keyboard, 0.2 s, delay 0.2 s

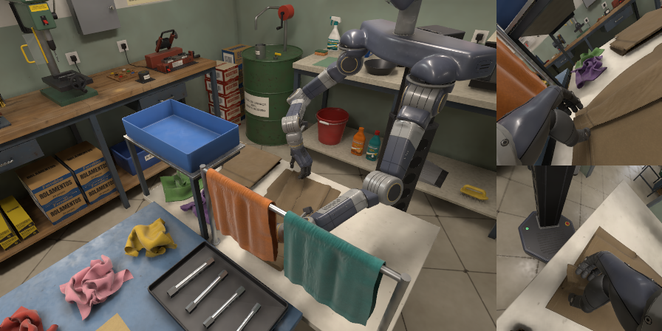R 186 801 1063, -28 93 25, 76 37 -54, 40, tips 15 19 124, 21 74 125, 4 75 125, -13 75 121, -28 77 109. L 3 803 676, -24 95 22, 81 32 -50, 41, tips 15 -19 125, 21 -74 125, 4 -75 125, -12 -75 121, -28 -77 109. Base. Camera 845, -3 58 81, 100 5 0

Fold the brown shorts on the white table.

R> d4 r2 s26 q2 l1 L> d14 r1 w14 i1 j1
